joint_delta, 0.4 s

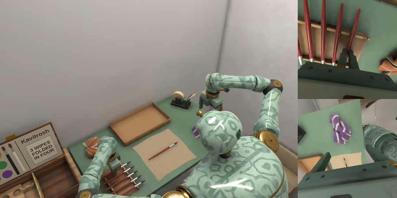R joints 136 62 -101 120 151 -120 9, 438 -276 201, 0 1 -100, -100 0 0, 110. L joints 102 52 -93 99 119 -101 -12, 543 280 27, 0 -1 -100, 100 0 0, 9. Torso joints 201. Base. Camera -163 510 1087, 64 -43 -64, -58 -81 -4

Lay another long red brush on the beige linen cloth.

L508500500502510492505498 B500500500
